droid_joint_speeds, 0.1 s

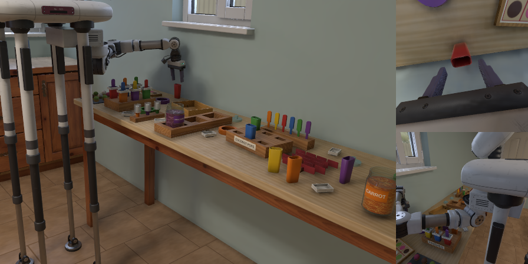R joints -51 96 84 93 90 90 132, 814 45 981, 16 2 -99, -10 99 1, 65. Torso joints 638. Base. Camera -658 -1774 1407, 64 70 -31, 75 -66 4

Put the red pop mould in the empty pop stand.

[0.00, 0.00, 0.00, 0.00, 0.00, 0.00, 0.00, 0.41, 0.000, 0.000, 0.000, 0.00]
